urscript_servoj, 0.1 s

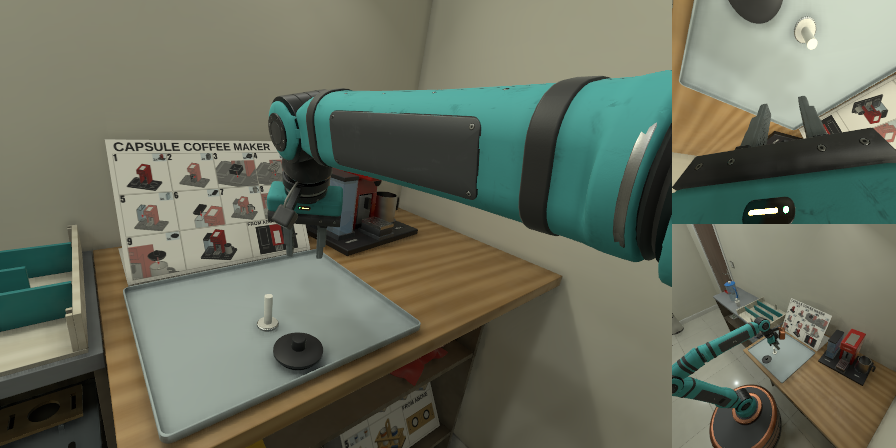R joints 10 -25 118 -12 71 36, 445 -112 1000, 23 -24 -94, 70 72 -1, 40. Camera 28 239 1250, 66 -67 -34, -68 -73 9
servoj([0.1733, -0.4414, 2.0680, -0.2108, 1.2443, 0.6339])
rq_move(163)

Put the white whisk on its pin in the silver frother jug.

servoj([0.0393, -0.4649, 2.1098, -0.1477, 1.2470, 0.5406])
